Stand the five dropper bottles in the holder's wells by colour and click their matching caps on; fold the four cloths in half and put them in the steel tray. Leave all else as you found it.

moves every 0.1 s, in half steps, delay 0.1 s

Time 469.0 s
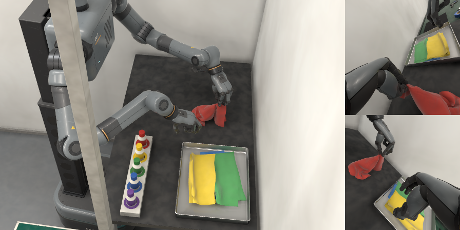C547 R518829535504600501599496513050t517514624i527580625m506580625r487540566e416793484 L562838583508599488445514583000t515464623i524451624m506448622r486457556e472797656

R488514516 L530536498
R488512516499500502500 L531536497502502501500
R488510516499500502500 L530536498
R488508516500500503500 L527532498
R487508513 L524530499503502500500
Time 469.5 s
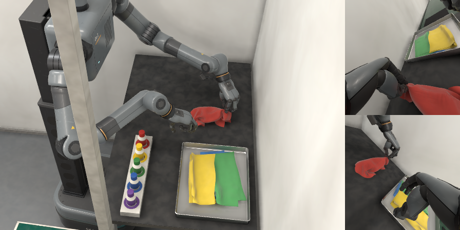C547 R515832539502600500599498513050t517514624i527580625m506580625r487540566e415795486 L570848582506599490447512584000t515464623i524451624m506448622r486457556e478794650

R488508511 L521526499
R491506511499500502500 L520524498
R493504509 L517520498500500500500
R494504508 L516518500
R494504508502500501500 L513516500500502500500
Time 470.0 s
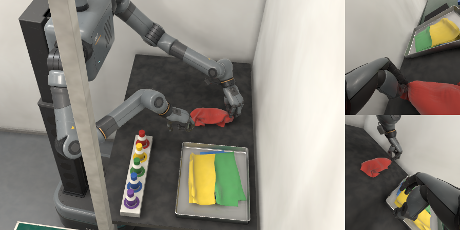C547 R513834542501600500599499513050t517514624i527580625m506580625r487540566e414796487 L576855582506599491447511584000t515464623i524451624m506448622r486457556e484791645

R495504506 L510512500
R495504503 L507508498
R496502502 L506506499
R499500502 L503504500
hold
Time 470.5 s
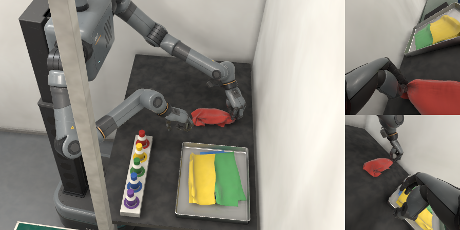C547 R512834543500600501599500513050t517514624i527580625m506580625r487540566e414796488 L577857581506599491448511585000t515464623i524451624m506448622r486457556e486790642

hold
hold
L501500506502500501500
L501500511
L503502515
L504504521500502500500
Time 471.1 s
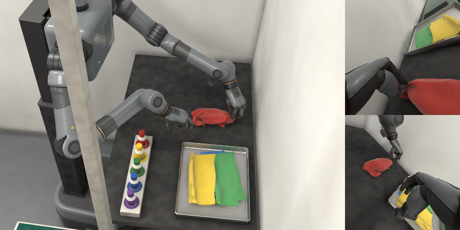C547 R512834543500600501599500513050t517514624i527580625m506580625r487540566e414796488 L578857583505599491448510585000t515464623i524451624m506448622r486457556e486789643

L504504527
L505502529500502500500
L505504535500502500500
R500500503 L506506538500502500500
R502500507 L506506541500502500500
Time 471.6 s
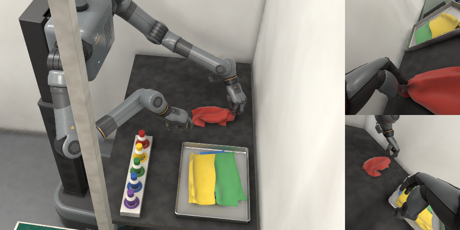C547 R512835543500600501599500513050t517514624i527580625m506580625r487540566e414797488 L579859592505599491450510586000t515464623i524451624m506448622r486457556e487788646

R504502511 L506504543500502500500
R505502517499498502500 L506504543
R505502519 L505504542
R507502523500498500500 L505502542
R509504527e520504511 L505502542
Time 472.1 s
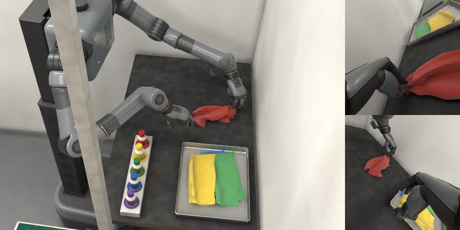C547 R513835547500600500599500514050t517514624i527580625m506580625r487540566e417798490 L581860604505599491451510586000t515464623i524451624m506448622r486457556e487787650

R509504530500498500500 L503502541
R509504530 L505500542
R509504530500498500500 L503500541
R508504529 L504500537
R508502525 L502502532
